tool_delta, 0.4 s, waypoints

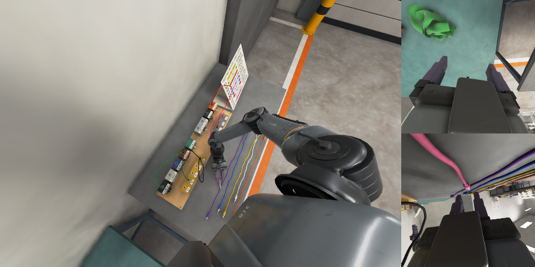R 126 930 48, 9 57 -82, 99 0 11, 28. L -447 753 -495, 0 100 0, 71 0 71, 94. Base. Head -45 68. Camera 975, 0 93 37, 100 0 0

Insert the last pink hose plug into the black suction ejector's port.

R516500527499501500500 L500500500 B500500500
